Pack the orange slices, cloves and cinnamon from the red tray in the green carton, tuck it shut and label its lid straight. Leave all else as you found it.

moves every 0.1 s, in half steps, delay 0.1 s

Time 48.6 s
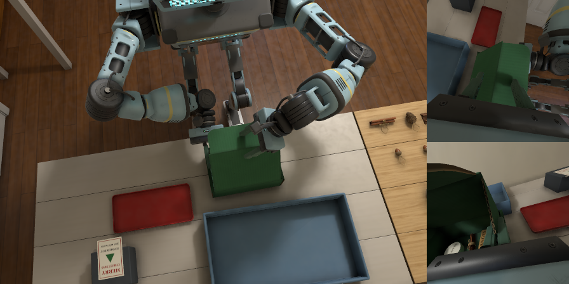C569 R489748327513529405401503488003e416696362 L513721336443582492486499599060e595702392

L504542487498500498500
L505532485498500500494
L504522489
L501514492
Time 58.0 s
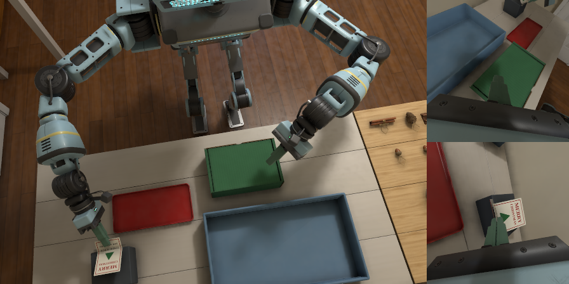C569 R410752270539559429510421439000e372707383 L532738328442571459441500581000e614716408

R497432516
R499420518
R508416524
R534432535
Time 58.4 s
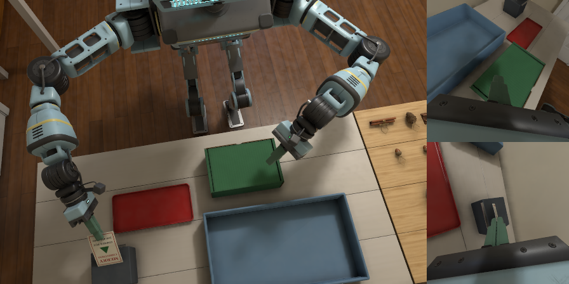C569 R410737273538559429510421439000e369701386 L532738328442570459442500581000e614716408

R561454546e490460521
R584478552e493474515
R594494556e497488508
R596504556e502496498
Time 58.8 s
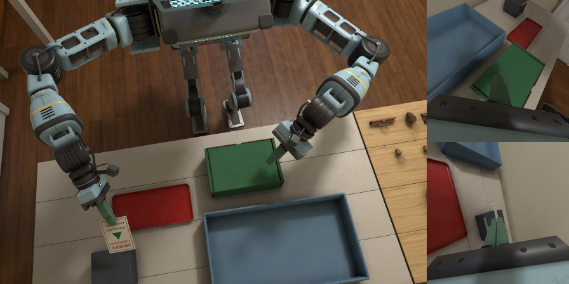C569 R424729283538560429511421439000e367694390 L532738328442570459441500581000e614716408

R598502556e508500491
R598504556e513498486
R598504554e522494478
R598504554500502498500e527490474
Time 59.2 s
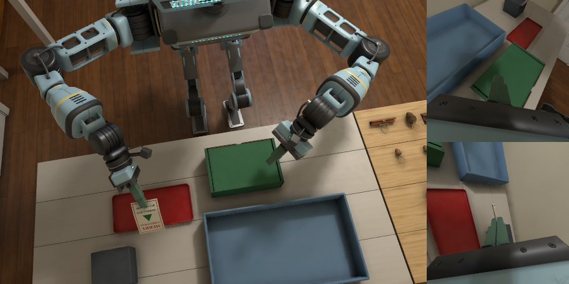C569 R442729294538560429511421439000e368693389 L532738328442571459441500581000e614716407

R598506556e534490470
R596502556e538486468
R596502554e547484464
R598504554
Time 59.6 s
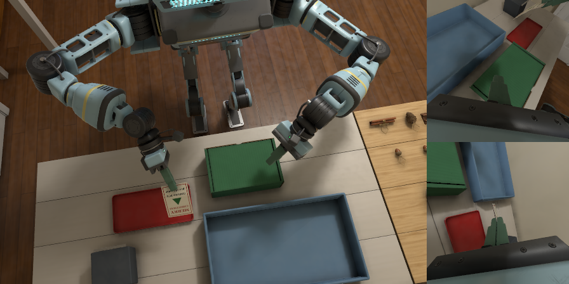C569 R465730307538559429510421439000e375691383 L532738328442571459441500581000e614716408

R598504556
R596504556e570484460
R596504556e580480462
R598502554e588482463
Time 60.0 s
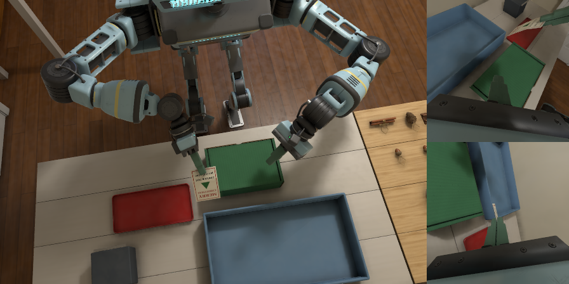C569 R486731319538559429510421439000e388688374 L532737328442570458441500581000e614716407

R598504554e594486466
R594504554500502500500e594484472
R586504552
R564500538
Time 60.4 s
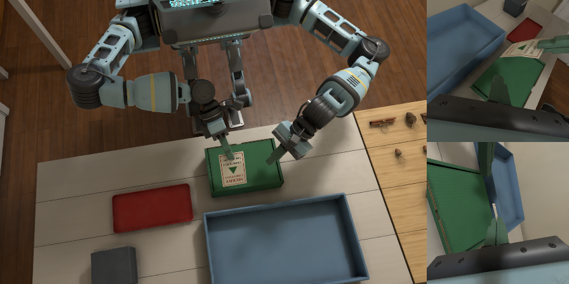C569 R505731330537559429509421439000e408684367 L532738328443571459441500581000e614716408

R540502524
R520502512
R509500506
hold
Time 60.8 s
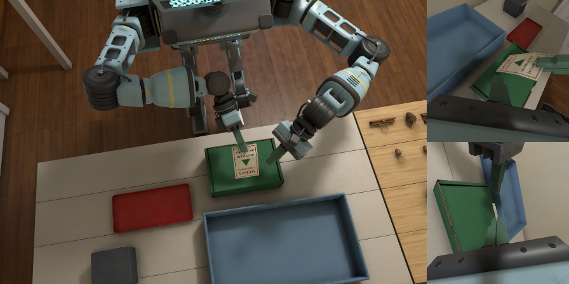C569 R515732336537559428509421439000e419684365 L532738328442571459441500581000e614716408

hold
hold
R498516500
R496532499
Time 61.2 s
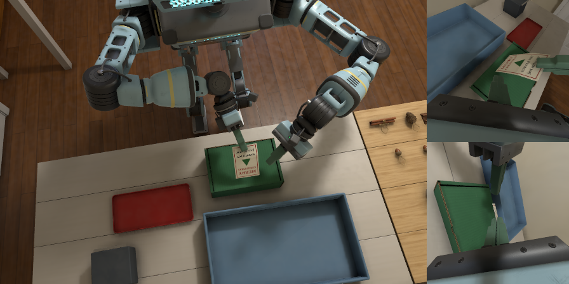C569 R515732336537559428509421439000e419684365 L532738328442570458441500581000e614716408

R496546501
R495550505e503524492 L498502500
R496550513e505524493 L487508494
R496546520e507524493 L470516486
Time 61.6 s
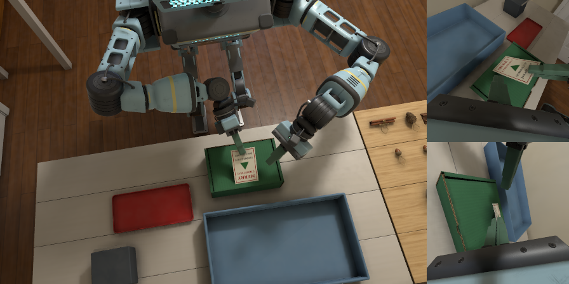C569 R514741337537559428509421439000e420689363 L532738328442570458441500581000e614716408

R497540516498500500500e505524493 L443532476
R498532512496500499500e511518496 L424544468
R498528510494500499500 L428550471
R499522506492500499500 L447548476
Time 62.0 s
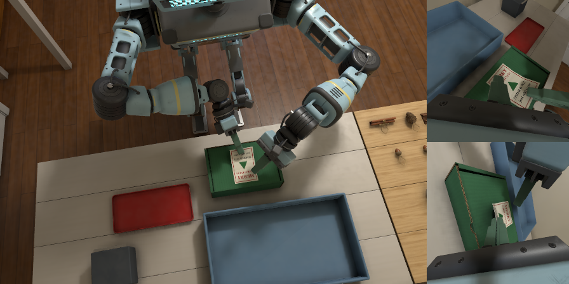C569 R513750340537558427509420441000e421693362 L519746323442571459442500581000e607718400

L472536487500500500500
R500504502 L491530496e492506497
L500516500
hold
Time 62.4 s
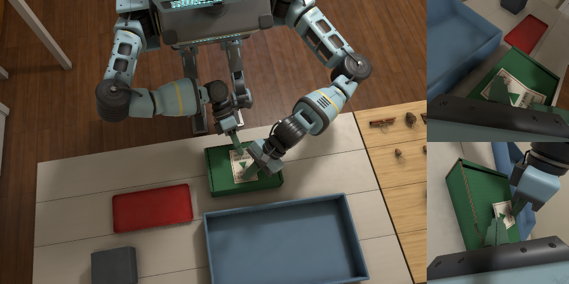C569 R513752341537555426508418443000e422696362 L514752320442570459442500581000e601721396

hold
R502498500500500500512 L502508500
R500498502 L500506500
R492496511
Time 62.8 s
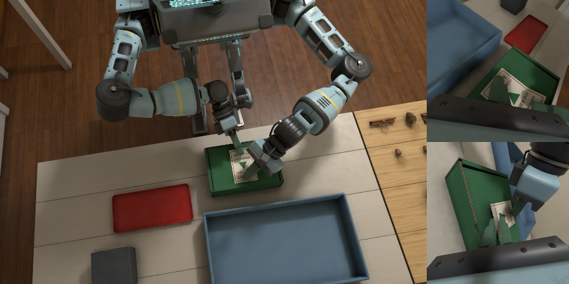C569 R513752341537555425508418443012e423696362 L514752320442570459442500581000e601721397

R480494519502498498500
R464492518505494497500 L502506500
R455492512509490494496
R455496500516484489500
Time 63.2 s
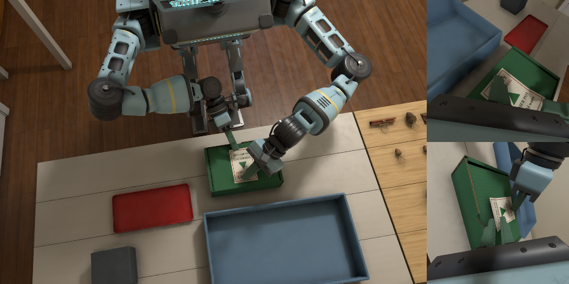C569 R508751344540556428509419442012e417695362 L514752320442570459442500581000e601721397

R461498489521480486493
R464502483521480486500e404502533
R467502482519480485500
R475510483514484490500
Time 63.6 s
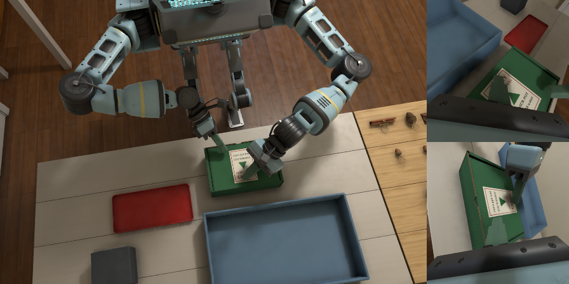C569 R499750342555561443510427432000e397696368 L514752320442570459442500581000e601721397

R482520487507490493500
R491524492
R495522495
hold
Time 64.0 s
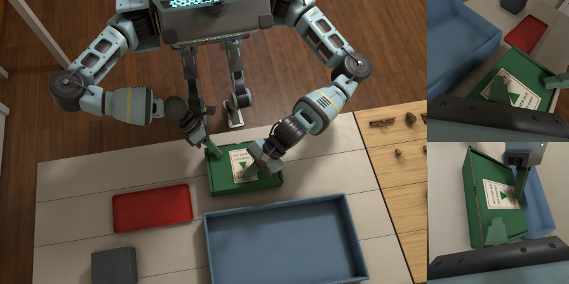C569 R496753340562560450511430429000e388699372 L514752320442570459442500581000e601721397

R498512498
hold
hold
R498510498 L499506516
R498508498 L496506534
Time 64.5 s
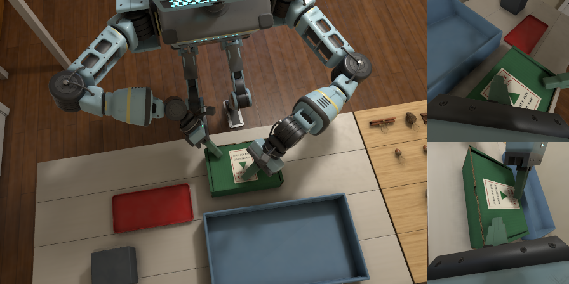C569 R496754340562560450511430430000e388700372 L514752320442570458442500581000e601721397

L493506552
L491506561
R499510496502502502500 L490506565
L493506562
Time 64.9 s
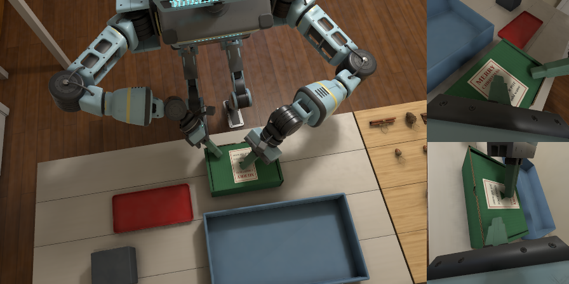C569 R496753340562560450511430429000e387700372 L512752331443570458441500581000e605721400

L504506556
L514506545
L527504517
L537504486
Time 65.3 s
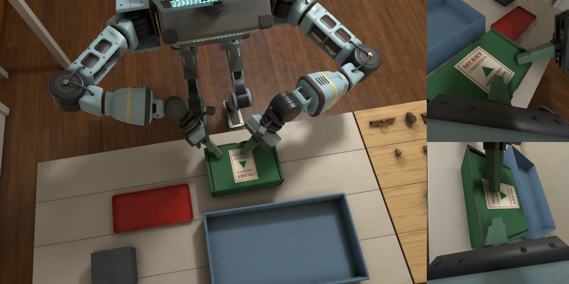C569 R496754340562560450511430429000e388700372 L514753342442570458442500581000e611722405

L534502457e502490500
R498510498 L521502439500500498500
L512502431
L510502433
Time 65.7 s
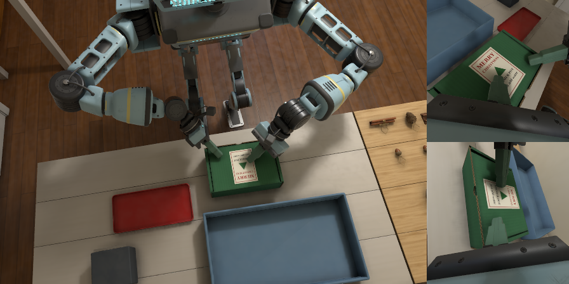C569 R496753339562560449510430430000e388700372 L519752335442570459442499582000e611721405

L506502434
L495502438
L473502457
L451504477
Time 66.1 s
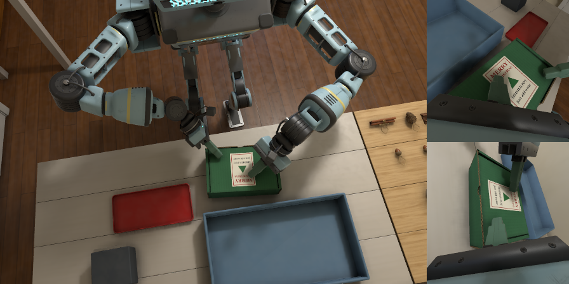C569 R496753339562560449510429430000e388700372 L519752322442571460442500582000e605721400

L439504499
L443504514
L459504533e498492498
L476506553e515494509
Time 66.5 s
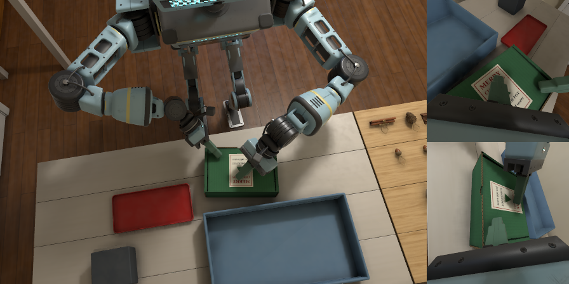C569 R496754340561560449510430429000e387700372 L508752322443571458442501581000e598721395

L489506563
L493506564
L493506564
L497504560
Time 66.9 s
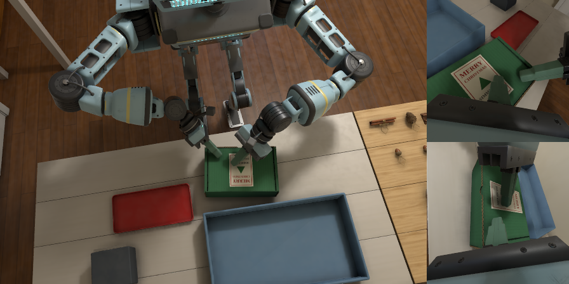C569 R496754340562560449511430429000e387699372 L505753334443570458442501581000e602721397

L510504545
L527504521
L523504506
hold
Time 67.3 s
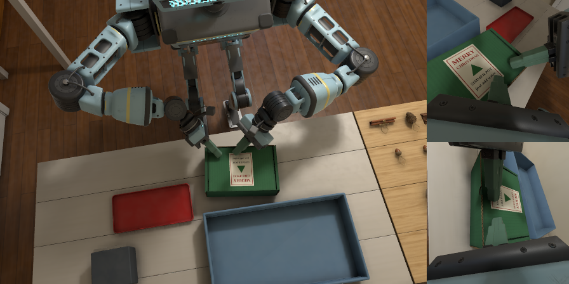C569 R496754340562560450511430429000e388699372 L508753342442570458442500581000e607721401

hold
hold
R498498498 L504490499
R496486497502500502516 L510474500502500500522
R486464498e487466514 L525452507500500500500e516466511
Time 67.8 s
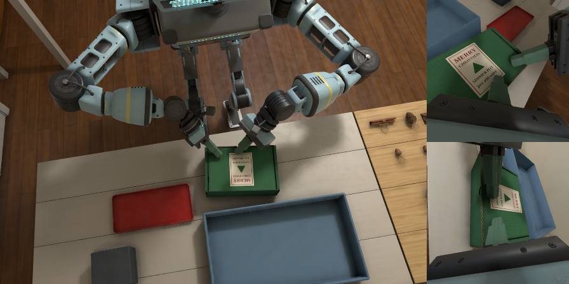C569 R496753340561561450511431429000e387699372 L509752342442571459442500581000e608721402

R474448499500500500540e473454526 L542440516500500500540
R455440502500500500540 L561440523500500500540
R441446499500502500540 L574450528500500500540
R439450499500500500540e440494550 L576456530500500500540
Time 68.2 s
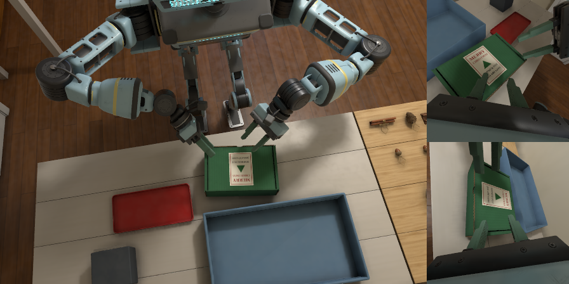C569 R488742339561561450511431429052e382691377 L520740346442571459442500581049e615714408

R445458500500500500540e447506545 L570462529500500500540
R462470499500500500537e464508532 L551472519500500500539
R478484498e483506517 L530482512
R488492498e490508508 L515492505
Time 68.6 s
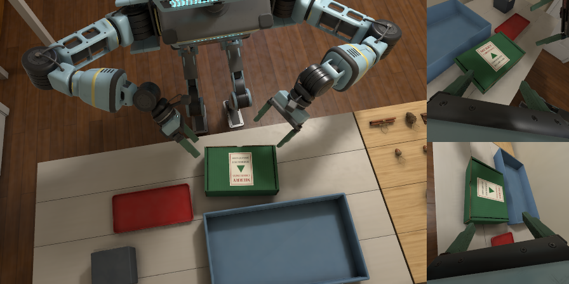C569 R479735339561561450511431429102e371691387 L532733351442570459442500581100e624711420

Re493510503 L506498501
R498500500
hold
L500500500
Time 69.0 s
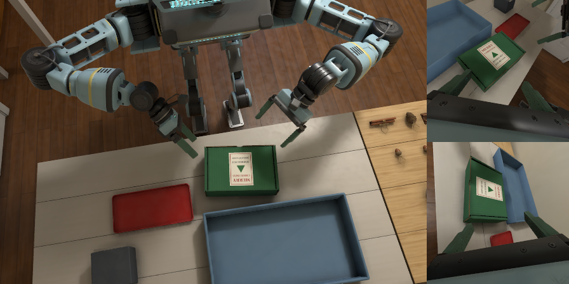C569 R477733339561561450511431429110e369693388 L534732352442571459442500581110e625711421

hold
hold
hold
hold
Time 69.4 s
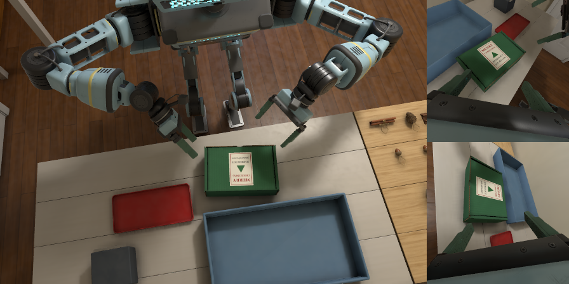C569 R477733339561561450511431429110e369693388 L534732352442571459442500581110e625711421

hold
hold
hold
hold
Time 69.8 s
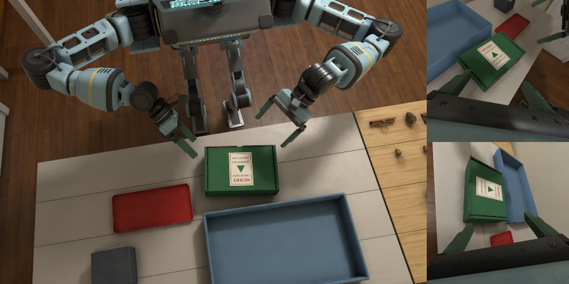C569 R477733339561561450511431429110e369693388 L534732352442571459442500581110e625711421

done
